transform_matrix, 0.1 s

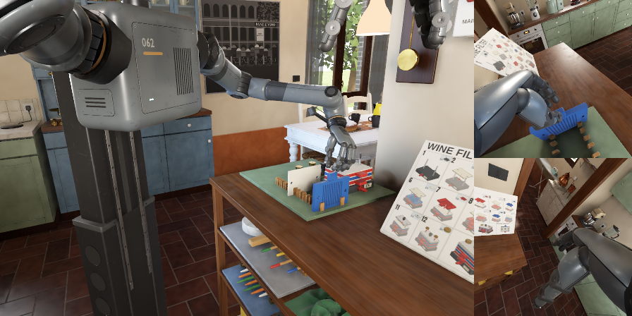R 554 -145 522, 0 0 -100, 100 0 0, 96, tips 17 -13 122, 29 106 123, 6 107 125, -18 107 121. L 438 417 163, -22 -26 -94, -77 63 1, 17, tips 17 -30 124, 25 -64 125, 6 -64 124, -14 -64 121. Base. Camera 569 -582 499, -42 86 -30, 90 43 -3
right matrix: 0.000 1.000 -0.001 0.554 1.000 0.000 0.000 -0.145 0.000 -0.001 -1.000 0.522; gripper: 0.096; thumb: 0.017 -0.013 0.122; index: 0.029 0.106 0.123; middle: 0.006 0.107 0.125; ring: -0.018 0.107 0.121
left matrix: -0.594 -0.773 -0.223 0.438 -0.727 0.634 -0.263 0.417 0.345 0.006 -0.939 0.163; gripper: 0.017; thumb: 0.017 -0.030 0.124; index: 0.025 -0.064 0.125; middle: 0.006 -0.064 0.124; ring: -0.014 -0.064 0.121
base: 0.000 0.000 0.000

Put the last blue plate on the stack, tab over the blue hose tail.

right matrix: 0.000 1.000 0.000 0.554 1.000 0.000 0.000 -0.145 0.000 0.000 -1.000 0.522
left matrix: -0.592 -0.774 -0.224 0.439 -0.728 0.633 -0.264 0.418 0.346 0.007 -0.938 0.159; gripper: 0.018; thumb: 0.017 -0.030 0.123; index: 0.025 -0.065 0.125
